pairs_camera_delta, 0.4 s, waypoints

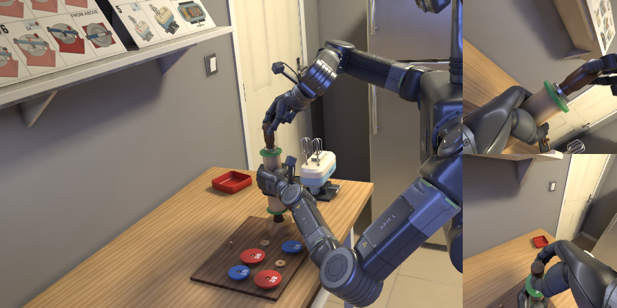R 108 -72 1310, -45 85 28, -10 -36 93, 24, tips 16 28 124, 24 67 125, 7 67 125, -10 42 56, -22 42 51. L 132 36 1388, 30 -37 88, 94 0 -33, 12, tips 16 -28 123, 21 -60 125, 4 -51 124, -12 -54 122, -28 -89 109. Base. Camera 751, -12 -93 -35

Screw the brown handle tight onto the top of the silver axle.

R: position x=-1 y=+0 z=+1 rotation rx=-1.0 ry=-24.6 rz=-18.5 grip=+7 thumb thumb_x=-1 thumb_y=-3 thumb_z=+0 index index_x=+0 index_y=+4 index_z=+0 middle middle_x=+0 middle_y=+3 middle_z=+0 ring ring_x=+0 ring_y=-1 ring_z=+1 little little_x=+0 little_y=+0 little_z=+0 | L: position x=+0 y=+2 z=+1 rotation rx=-0.1 ry=+0.0 rz=-0.1 grip=-12 thumb thumb_x=+3 thumb_y=-27 thumb_z=-9 index index_x=-1 index_y=+14 index_z=-5 middle middle_x=+0 middle_y=+5 middle_z=-3 ring ring_x=+1 ring_y=+8 ring_z=-4 little little_x=+1 little_y=+1 little_z=+0 | base forward=+0 left=+0 turn_left=+0.0
